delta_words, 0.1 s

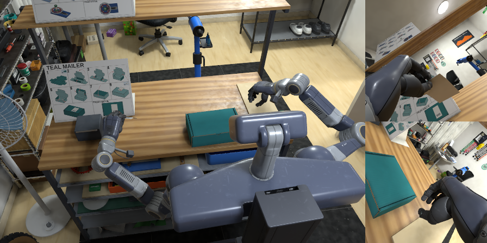R 310 858 980, -15 97 18, -71 -23 67, 18, tips 15 30 124, 21 63 125, 4 63 125, -13 63 121, -27 65 109. L -284 869 896, 11 44 89, -7 90 -44, 0, tips 16 -42 124, 24 -52 125, 4 -52 125, -12 -46 120, -27 -49 109. Base. Camera 1926, -2 71 71, 100 2 0

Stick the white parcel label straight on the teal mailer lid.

R left 4 down 4 away 1 tipnear 1 ccw 4 tipright 1 close 7t500507498i500496499m500497499r500500500l500500500 L right 48 up 5 away 7 tipnear 3 cw 2t502482493i497513494m501507497r500500500l499499500 B500500500
